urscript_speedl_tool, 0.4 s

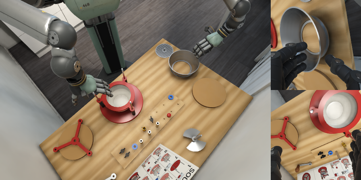R -222 589 256, 0 100 0, 93 0 37, 126, tips 0 -75 145, 23 74 147, 0 74 147, -23 74 147. L 325 777 596, -60 76 -24, 71 64 29, 34, tips 0 26 145, 23 -25 146, 0 -25 147, -23 -25 147. Base. Camera 873, -6 90 43, 100 7 0

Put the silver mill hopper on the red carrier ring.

speedl(in_tool([0.000, 0.000, 0.000, 0.00, 0.00, 0.00]), a=5) # right
rq_move(0) # right
set_thumb([0.000, 0.000, 0.000]) # right
set_index([0.000, 0.000, 0.000]) # right
set_middle([0.000, 0.000, 0.000]) # right
set_ring([0.000, 0.000, 0.000]) # right
speedl(in_tool([-0.001, 0.026, 0.071, 0.01, 0.00, -0.01]), a=5) # left
rq_move(185) # left
set_thumb([0.000, 0.000, 0.000]) # left
set_index([0.000, 0.000, 0.000]) # left
set_middle([0.000, 0.000, 0.000]) # left
set_ring([0.000, 0.000, 0.000]) # left
set_base([0.000, 0.000, 0.000])
